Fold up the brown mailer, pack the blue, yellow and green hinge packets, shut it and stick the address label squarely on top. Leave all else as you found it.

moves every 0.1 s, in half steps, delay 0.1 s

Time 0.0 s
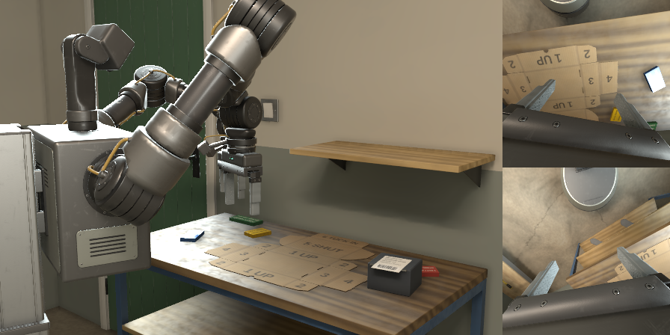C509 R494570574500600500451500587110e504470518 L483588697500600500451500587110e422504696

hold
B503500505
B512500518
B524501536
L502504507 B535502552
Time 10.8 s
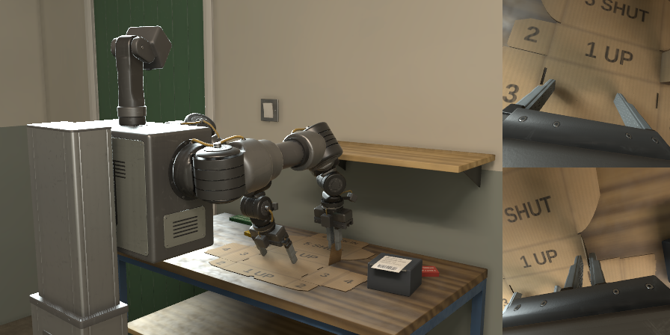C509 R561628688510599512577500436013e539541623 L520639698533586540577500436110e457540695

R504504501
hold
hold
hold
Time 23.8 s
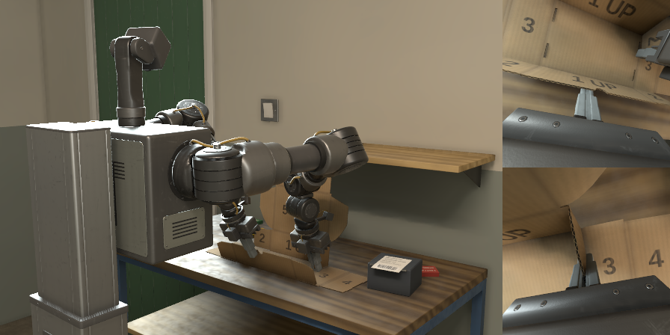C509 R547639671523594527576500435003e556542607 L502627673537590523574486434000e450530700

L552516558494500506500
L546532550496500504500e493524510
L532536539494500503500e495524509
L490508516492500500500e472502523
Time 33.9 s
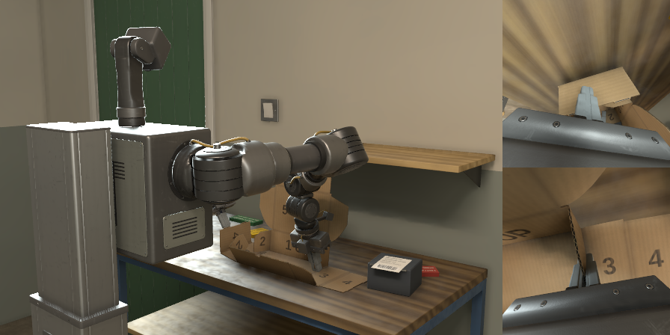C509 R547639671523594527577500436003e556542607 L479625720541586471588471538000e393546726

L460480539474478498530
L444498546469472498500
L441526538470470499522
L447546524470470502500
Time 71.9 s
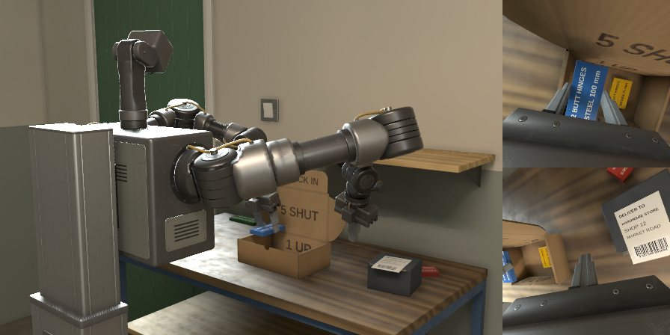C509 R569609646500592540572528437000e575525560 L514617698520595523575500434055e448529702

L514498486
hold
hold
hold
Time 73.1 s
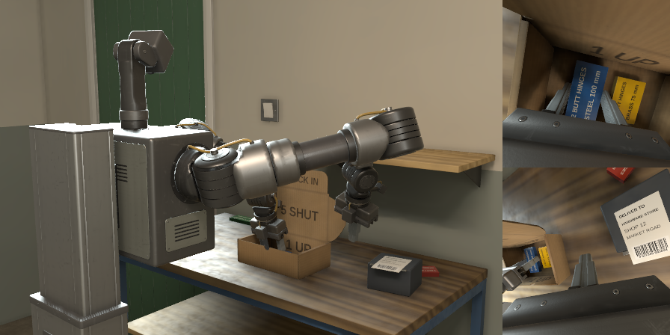C509 R569609646500591540572528437000e575525560 L516639696520595523575500434056e452545700

hold
hold
L500498500
L500490500
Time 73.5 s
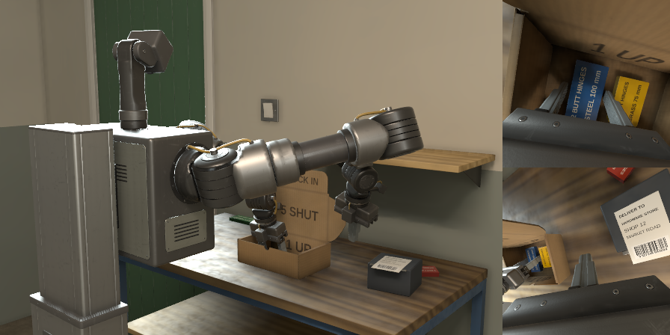C509 R569609646500591540572528437000e575525560 L516639696521595524575500434067e452545700

L500476500
L500442500
L499412501e489432503
L489406506499498501500
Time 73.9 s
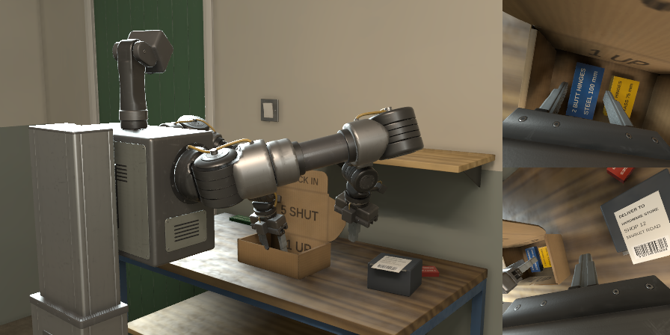C509 R569609646500592540572528437000e575526560 L516628696521595524575500434067e451537701

L476420513499496504503
L459448525499492504500
L447476538499488504505
L436488549500486506500
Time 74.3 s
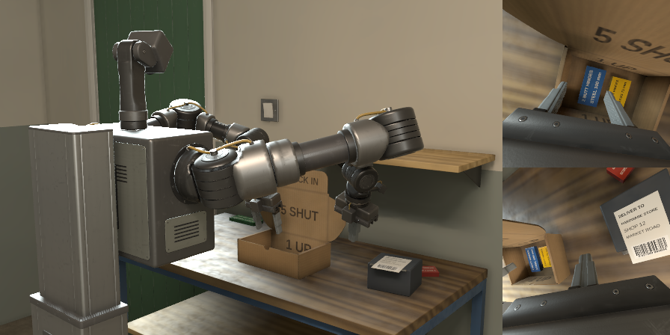C509 R569609646500591540572528437000e575526560 L508616701517596524578501438072e444528705

L429488559500484506503e448484534
L422488572502482507500e444468529
L423490584503480506503e444470527
L427494596504478504500e444482527
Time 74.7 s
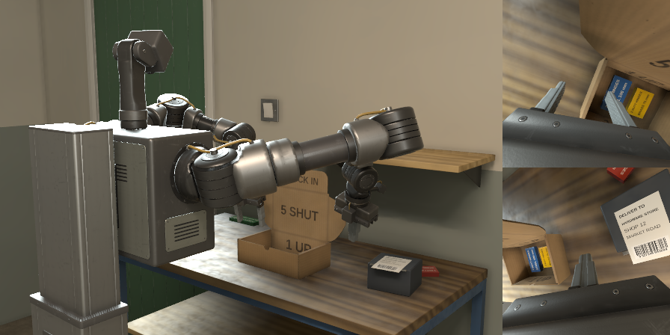C509 R569609646500591540572528437000e575525560 L493614716510596527586505448078e432523711

L437498603506478503503
L450502607510478501500
L460508608511480500503
L470512610513480495500
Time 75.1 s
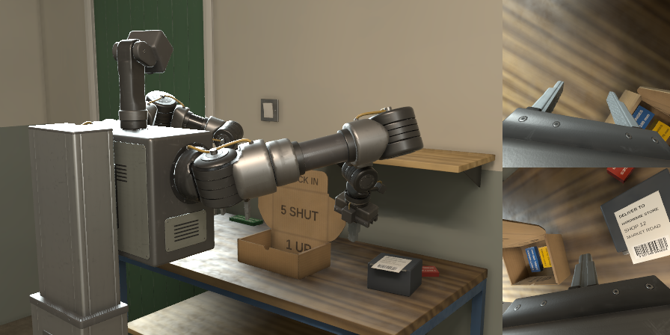C509 R569609646500591540572528437000e575525560 L482614738505594533592509463084e423524716

L478516615514480494500
L490520618515480493500
L501522617517480491500
L510526620518480490500e521554498
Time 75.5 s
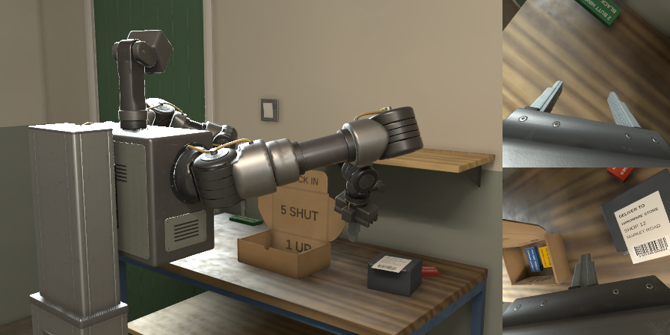C509 R569609646501591540572528437000e575525560 L479618763504590543597507478084e423531718

L515528614517482488503e531564494
L518526600517486488500
L519520584515488490500
L515510548
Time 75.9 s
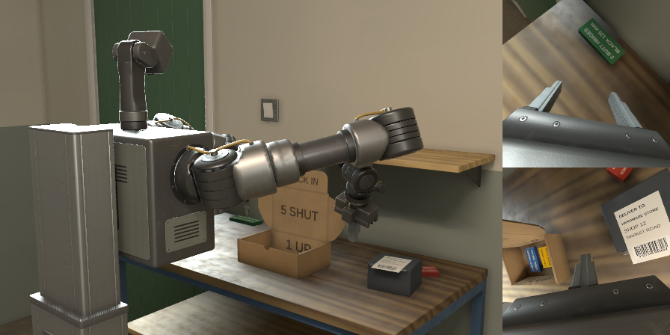C509 R569609646501591540572528437000e575526560 L481623784505585553599501490087e431544715

L509504514
hold
L501500499501500499500
hold
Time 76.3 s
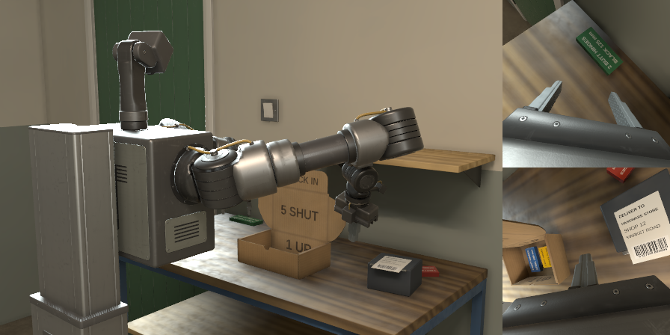C509 R569609646500591540572528437000e575526560 L482624786505584554600500490087e432545715

hold
hold
hold
L497498500
R500500497 L494498500 B501500498
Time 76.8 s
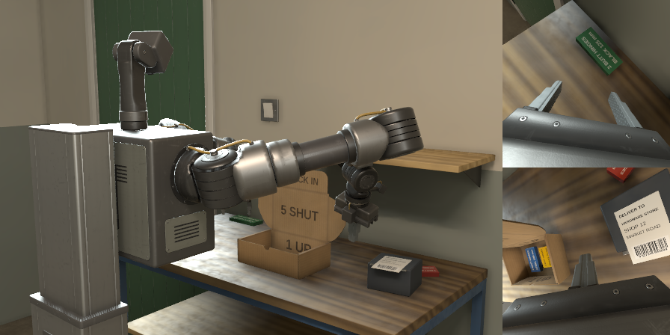C509 R569609646500591540572528437000e575526560 L482624786505584554600500490087e432545715

R501500496 L490500499500498500500 B502500496
R505500491500502500500 L489500497 B502500493
R507500490 L486500497 B503500491
R504500487500502500500 L480500498500498500500 B504500489
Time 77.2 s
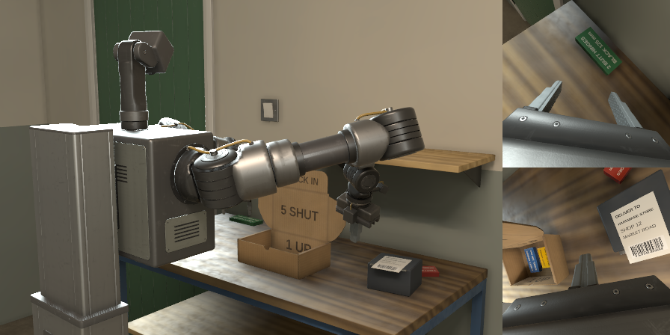C509 R571609644501592540571528435000e576526557 L484624786506584554599500490087e432544717

R503500489500502500500 L470500499500496500500 B504500487
R503500491 L463500501500496500500 B505500486
R503498491500502500500 L456498502500496500500 B506500484
R504500493 L451500502500494500500 B506500482
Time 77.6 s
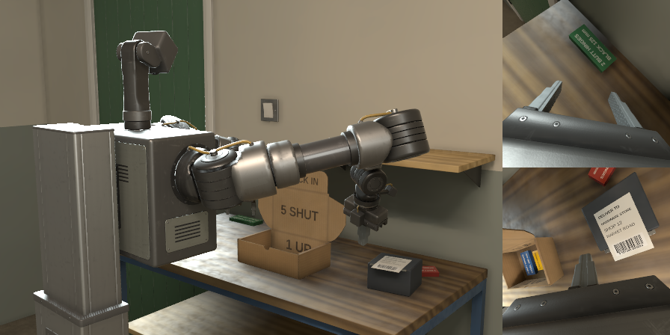C509 R576609636504591540567528431000e577526550 L487624785507584554599500488087e433542722

R505500491500502500500 L446502504500494500500 B506500481
R504500490 L439500503500492500500 B507500480
R501500493 L434498506499492501500 B508500479
R501500496500502500500 L431500506499492501500 B508500478
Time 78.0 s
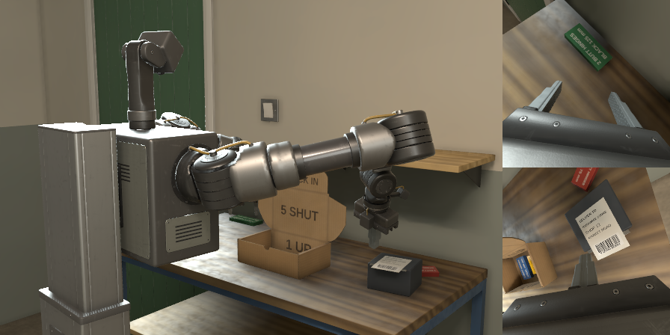C509 R582609628506591540562528427000e577526541 L489624784507584554599500487087e433540728

R501500496 L428500506500492500500 B508500477
R501500493 L425500506500492500500 B508500476
L424498507500492500500 B509500476
L420500509500490500500 B509500476
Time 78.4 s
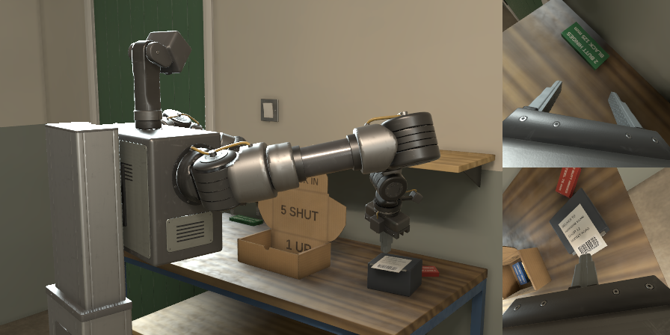C509 R588609619509591539556528422000e577526532 L491624784508584554599500486087e433538734

L418500510500490500500 B508500476
R500500500 L418502510499490501500 B508500476
L420500509500490500500 B508500477
R500498500 L422498509500490500500 B508500478
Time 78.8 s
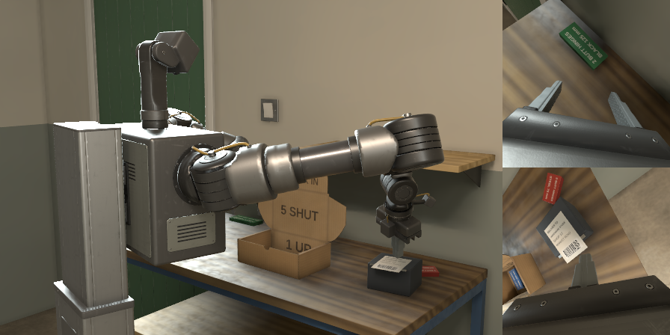C509 R593609608512591539550528418000e576526523 L492624784508584554599500486087e433538740

R500500503 L422500509500490500500 B508500479
R499500504 L424500510499492501500 B508500479
R499500504 L429500510500492500500 B507500481
R500498506 L434500508500492500500 B506500482
